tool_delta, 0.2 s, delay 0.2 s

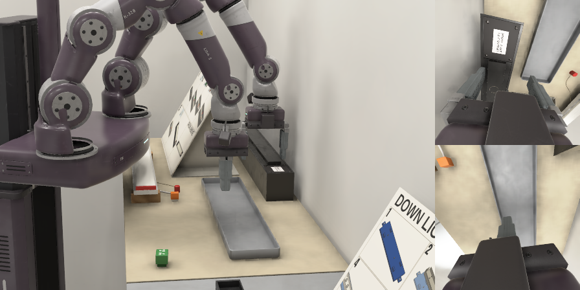R 22 497 1537, -1 100 0, 99 1 14, 0. L 124 483 1758, -2 100 0, -99 -2 -13, 94. Base. Camera 1430, 0 25 97, 100 -1 0

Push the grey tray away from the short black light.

R500499541500500500501 L500501509501500500500 B500500500
